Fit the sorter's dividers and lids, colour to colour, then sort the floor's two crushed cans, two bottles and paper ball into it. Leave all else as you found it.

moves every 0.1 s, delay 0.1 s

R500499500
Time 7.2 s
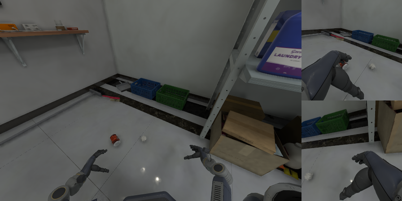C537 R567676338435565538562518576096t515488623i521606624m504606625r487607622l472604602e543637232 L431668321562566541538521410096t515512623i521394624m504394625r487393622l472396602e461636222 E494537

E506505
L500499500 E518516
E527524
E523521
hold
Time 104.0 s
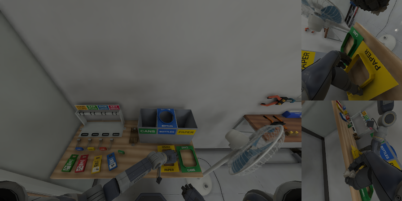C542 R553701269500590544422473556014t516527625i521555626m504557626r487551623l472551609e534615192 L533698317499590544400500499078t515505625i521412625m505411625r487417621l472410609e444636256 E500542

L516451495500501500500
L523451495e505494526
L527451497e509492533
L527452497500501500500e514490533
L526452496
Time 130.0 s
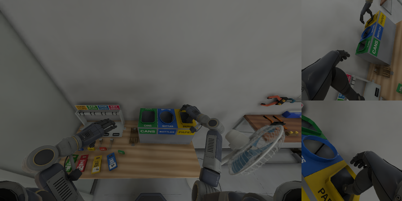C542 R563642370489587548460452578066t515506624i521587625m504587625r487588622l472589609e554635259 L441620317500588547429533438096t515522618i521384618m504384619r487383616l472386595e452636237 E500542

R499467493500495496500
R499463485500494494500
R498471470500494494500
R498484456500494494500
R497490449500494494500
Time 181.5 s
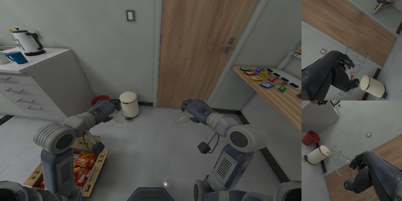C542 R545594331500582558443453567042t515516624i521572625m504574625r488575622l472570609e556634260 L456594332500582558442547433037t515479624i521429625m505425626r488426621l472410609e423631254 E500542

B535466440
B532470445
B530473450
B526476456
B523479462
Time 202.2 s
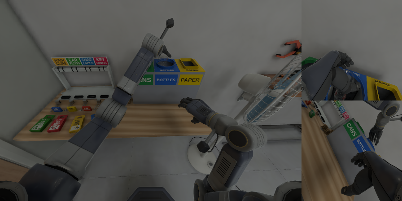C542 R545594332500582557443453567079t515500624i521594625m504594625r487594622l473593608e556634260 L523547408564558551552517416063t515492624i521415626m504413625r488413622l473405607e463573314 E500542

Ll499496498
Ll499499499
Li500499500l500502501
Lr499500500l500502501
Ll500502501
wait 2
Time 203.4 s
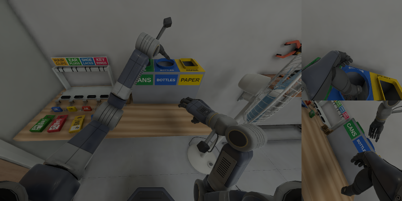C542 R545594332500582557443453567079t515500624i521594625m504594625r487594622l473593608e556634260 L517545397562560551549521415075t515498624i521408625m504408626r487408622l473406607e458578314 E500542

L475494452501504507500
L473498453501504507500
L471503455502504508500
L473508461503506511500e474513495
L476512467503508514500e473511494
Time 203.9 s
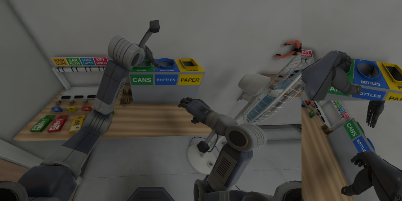C542 R545594332500582557443453567079t515500624i521594625m504594625r487594622l473593608e556634260 L502545372557566549539531413075t515498624i521408625m504408626r487408622l473406607e446587313 E500542

L477515472504508516500e474513492
L477518475504508516500e474515489
L477521477504509516500e473518486
L477524479504509516500e473519483
L477526480504508516500
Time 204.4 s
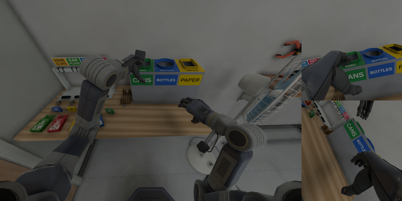C542 R545594332500582557443453567079t515500624i521594625m504594625r487594622l473593608e556634260 L489555358543577548513547413075t515498624i521408625m504408626r487408622l473406607e432595307 E500542

L477526480505508516500
L477527480505509516500
L477527480504509516500
L477527480504508516500
L477528481504508517500
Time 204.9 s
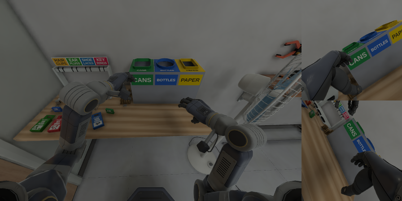C542 R545594332500582557443453567079t515500624i521594625m504594625r487594622l473593608e556634260 L476571348526583549484554417075t515498624i521408625m504408626r487408622l473406607e418608294 E500542

L477528481504509517500
L477527480505509516500e489524456
L476528480505508516500
L477528480504508516500
L480525482504508514500
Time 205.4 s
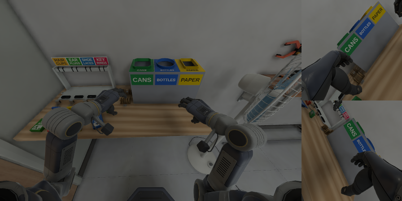C542 R545594332500582557443453567079t515500624i521594625m504594625r487594622l473593608e556634261 L462587337508583555455552427075t515498624i521408625m504408626r487408622l473406607e413622270 E500542

L483520485503506512500
L490511491502503508500
L497504497
hold
hold
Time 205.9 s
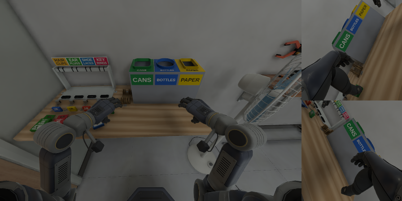C542 R545594332500582557443453567079t515500624i521594625m504594625r487594622l473593608e556634261 L455594333500582558442547433075t515498624i521408625m504408626r487408622l473406607e419630254 E500542

hold
hold
hold
L501500499
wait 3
B497501497
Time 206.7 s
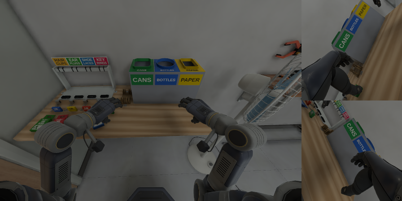C542 R545594332500582557443453567079t515500624i521594625m504594625r487594622l473593608e556634261 L456594333500582558442547433075t515498624i521408625m504408626r487408622l473406607e419630254 E500542

B490505486
B479510472
L499498496 B468516458
B459521447
B453525438
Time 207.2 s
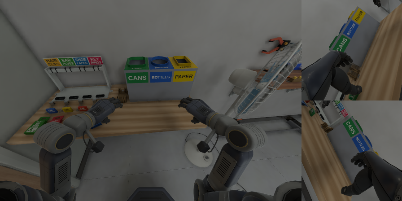C542 R545594331500582557443453567079t515500624i521594625m504594625r487594622l473593608e556634259 L455594332500582557442547433075t515498624i521408625m504408626r487408622l473406607e418630253 E500542

B449527432
B447528429
B448528430
B451527434
B457524440
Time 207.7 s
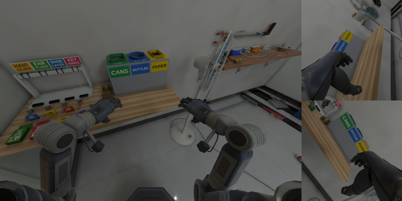C542 R545594332500582558443453567079t515500624i521594625m504594625r487594622l473593608e556634261 L455594333500582558442547433075t515498624i521408625m504408626r487408622l473406607e418630254 E500542

B464519450
B472514463
B482508477
B493503490
B502497493
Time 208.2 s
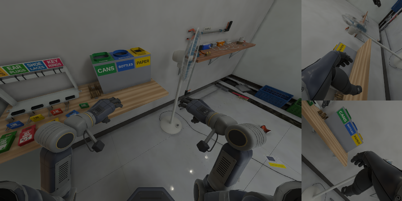C542 R545594333500582558443453567079t515500624i521594625m504594625r487594622l473593608e557634262 L456594333500582558443547433075t515498624i521408625m504408626r487408622l473406607e419630255 E500542

B508489486
B513481475
B517475464
B520469454
B523462446
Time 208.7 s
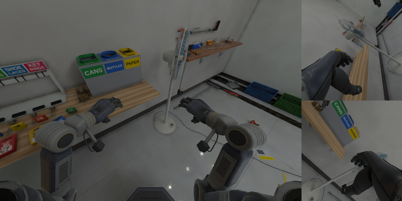C542 R546594332500582557443453567079t515500624i521594625m504594625r487594622l473593608e557634261 L456594333500582558443547433075t515498624i521408625m504408626r487408622l473406607e419630254 E500542

B526457440
B529453434
B531449428
B533446424
B533445423
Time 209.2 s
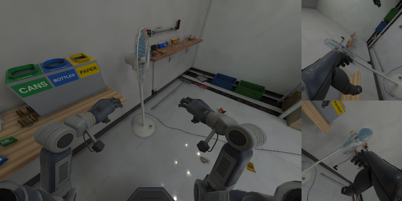C542 R545594332500582557443453567079t515500624i521594625m504594625r487594622l473593608e557634260 L456594333500582558443547433075t515498624i521408625m504408626r487408622l473406607e419630254 E500542

B533445423
B533445424
B532447426
B530450430
B528455435
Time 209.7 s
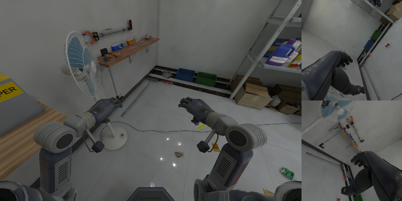C542 R545594332500582557443453567079t515500624i521594625m504594625r487594622l473593608e556634260 L456594332500582557442547433075t515498624i521408625m504408626r487408622l473406607e418630253 E500542

B525459442
L499499498 B522465449
B519471458
B515478468
B510485478
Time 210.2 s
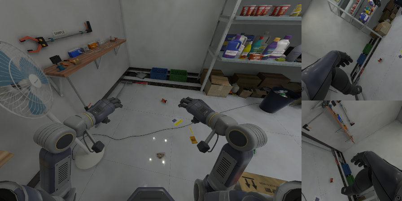C542 R545594332500582557443453567079t515500624i521594625m504594625r487594622l473593608e555634260 L455594332500582557442547433075t515498624i521408625m504408626r487408622l473406607e418630254 E500542

B505492488
B502498496
B504501499
B509501498
B514501496
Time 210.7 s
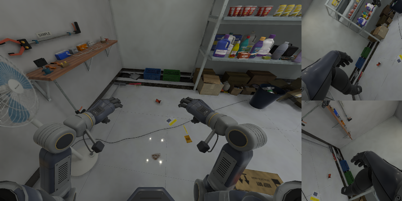C542 R545594332500582558443453567079t515500624i521594625m504594625r487594622l473593608e556634261 L456594333500582558443547433075t515498624i521408625m504408626r487408622l473406607e418630255 E500542

B518501494
B522502493
B526502492
B531503490
B535503488
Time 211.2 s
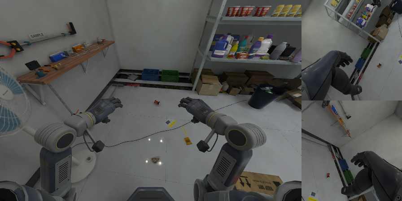C542 R545594332500582557443453567079t515500624i521594625m504594625r487594622l473593608e556634261 L456594333500582558443547433075t515498624i521408625m504408626r487408622l473406607e418630255 E500542

B538503487
B541503487
B545503485
B549504484
B552504483
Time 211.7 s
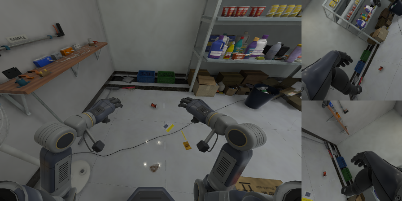C542 R545594332500582558443453567079t515500624i521594625m504594625r487594622l473593608e556634261 L456594333500582558443547433075t515498624i521408625m504408626r487408622l473406607e419630255 E500542

B555504482
B557504481
B559504480
B561505480
B564505479
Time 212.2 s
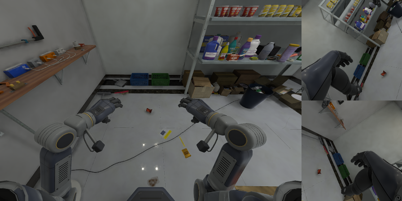C542 R545594332500582557443453567079t515500624i521594625m504594625r487594622l473593608e556634261 L456594333500582558443547433075t515498624i521408625m504408626r487408622l473406607e419630254 E500542

B566505479
B567504478
B567505478
B568505477
B568505477
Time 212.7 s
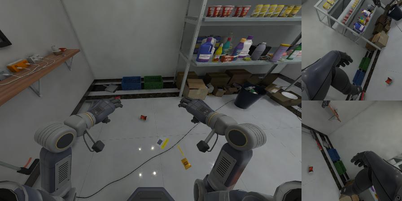C542 R545594332500582557443453567079t515500624i521594625m504594625r487594622l473593608e556634260 L456594333500582558442547433075t515498624i521408625m504408626r487408622l473406607e418630254 E500542

B568505478
B568505478
B568504477
B568504478
B566505479
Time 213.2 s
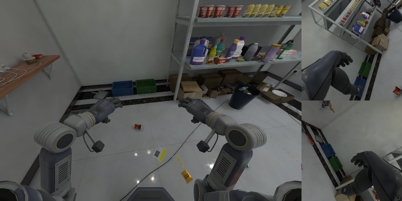C542 R545594332500582557443453567079t515500624i521594625m504594625r487594622l473593608e557634261 L456594333500582558443547433075t515498624i521408625m504408626r487408622l473406607e419630254 E500542

B565505479
B563505479
B561504479
B559504480
B557504482
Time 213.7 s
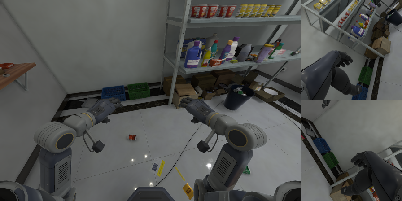C542 R545594332500582557443453567079t515500624i521594625m504594625r487594622l473593608e557634260 L456594332500582558443547433075t515498624i521408625m504408626r487408622l473406607e419630254 E500542

B554504483
B550504483
B547504484
B544504485
B541503486
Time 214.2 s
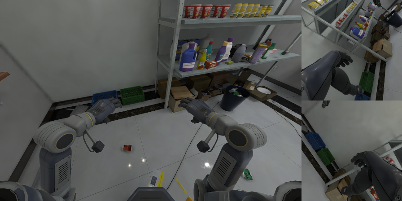C542 R545594332500582557443453567079t515500624i521594625m504594625r487594622l473593608e556634260 L456594332500582558442547433075t515498624i521408625m504408626r487408622l473406607e419630254 E500542

B538503488
B534503489
B529502490
B525502492
B521502494
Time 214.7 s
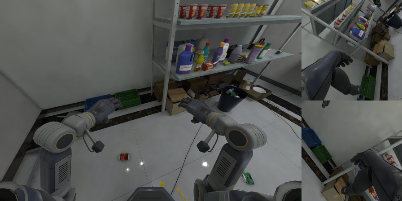C542 R545594332500582557443453567079t515500624i521594625m504594625r487594622l473593608e556634260 L456594332500582557443547433075t515498624i521408625m504408626r487408622l473406607e419630253 E500542

B516501495
B511501496
B507501497
hold
hold
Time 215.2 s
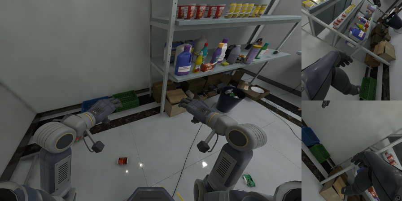C542 R545594332500582557443453567079t515500624i521594625m504594625r487594622l473593608e556634260 L456594332500582558442547433075t515498624i521408625m504408626r487408622l473406607e418630254 E500542

hold
hold
hold
hold
R500501499 L500501499
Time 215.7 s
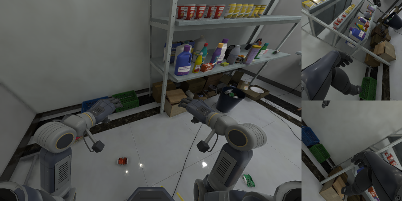C542 R545594332500582557443453567079t515500624i521594625m504594625r487594622l473593608e556634261 L456594333500582558443547433075t515498624i521408625m504408626r487408622l473406607e418630254 E500542

R500504499e500504500 L500503499e500504500
R500507499e500508502 L500507499e498508501
R500510499e500511502 L500510499e498511502
R501513499e500514501 L500513499e499514501
R501516499e501517501 L501516499e499517501
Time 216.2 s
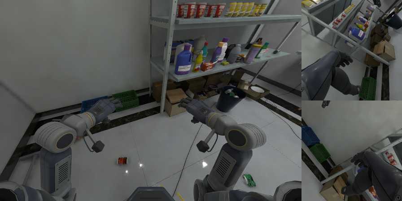C542 R545594332500582557443453567079t515500624i521594625m504594625r487594622l473593608e556634260 L456594333500582558443547433075t515498624i521408625m504408626r487408622l473406607e419630254 E500542

R500519499e500519500 L501519499e500520500
R500522499e499521497 L500522499e503522498
R500524499e499522493 L500524499e506524495
R500524499e499522493 L500524499e506523495
R500520499e500520499 L500520499e501521499
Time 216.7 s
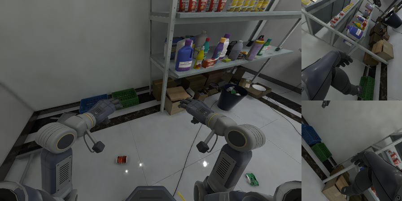C542 R545595332500582557443453567079t515500624i521594625m504594625r487594622l473593608e556635259 L456595333500582558443547433075t515498624i521408625m504408626r487408622l473406607e420631253 E500542

R500520499e500520500 L500519499e500520500
R500520499e500520500 L500520499e500520500
R501520499e500520501 L500520499e499520500
R501519499e500520501 L500519499e499520501
R500518499e500520502 L500518499e498519502
